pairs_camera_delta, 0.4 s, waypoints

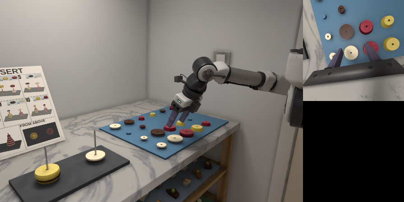R 92 75 802, -34 79 51, 68 -17 71, 66. Base. Camera 352, 2 -97 -25

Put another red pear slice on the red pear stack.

position x=+46 y=+22 z=+43 rotation rx=+0.1 ry=+0.2 rz=-0.1
